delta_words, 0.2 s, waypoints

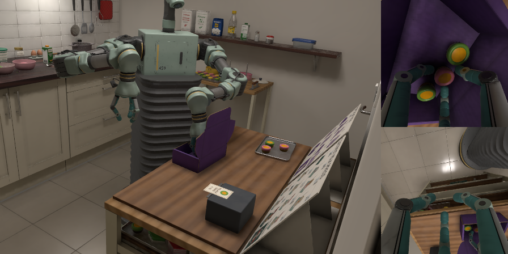R -214 463 1234, 0 100 0, 95 0 32, 42, tips 0 -29 147, 25 14 147, -25 15 147. L 107 594 1199, 23 97 -13, 90 -16 40, 48, tips 0 32 146, 28 -16 146, -28 -16 147. Base. Camera 1454, 3 37 93, 100 -8 0

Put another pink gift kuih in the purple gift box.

R right 0t500500500i500500500m500500500 L up 14 open 1t500500500i500500500m500501500 B500500500
